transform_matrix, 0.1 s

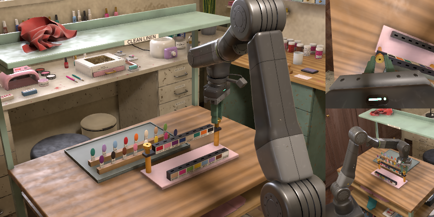R 580 -61 119, 0 0 -100, -64 77 0, 26. Base. Camera -573 523 706, 87 -30 -39, -33 -94 -3
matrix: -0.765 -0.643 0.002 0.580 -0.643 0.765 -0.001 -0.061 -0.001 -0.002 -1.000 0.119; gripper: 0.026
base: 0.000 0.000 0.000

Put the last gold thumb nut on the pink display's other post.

matrix: -0.966 -0.260 0.000 0.579 -0.260 0.966 -0.002 -0.061 0.000 -0.002 -1.000 0.118; gripper: 0.036
